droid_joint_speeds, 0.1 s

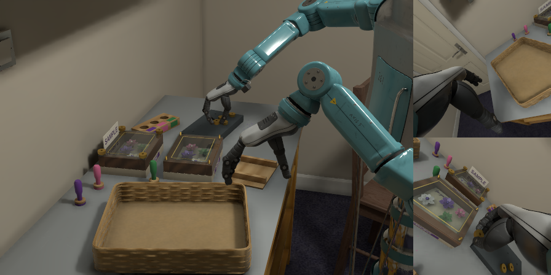R joints 73 70 -98 99 36 -46 77, 493 -427 897, 0 0 -100, 94 -34 0, 16, tips 16 33 124, 24 64 125, 6 64 125. L joints 44 43 -32 123 37 -98 45, 478 233 1056, 0 0 -100, -100 0 0, 96, tips 15 12 123, 21 -106 124, 4 -106 125. Torso joints 377. Base. Camera 647 1108 1547, -7 -91 -42, -100 8 -1

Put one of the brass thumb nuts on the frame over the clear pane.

[-0.05, -0.04, 0.03, 0.13, -0.11, -0.14, 0.14, 0.98, 0.000, 0.000, 0.000, 0.000, 0.000, 0.000, 0.000, 0.000, 0.000, 0.00, 0.00, 0.00, 0.00, 0.00, 0.00, 0.00, 0.00, 0.000, 0.000, 0.000, 0.000, 0.000, 0.000, 0.000, 0.000, 0.000, 0.000, 0.000, 0.000, 0.00]
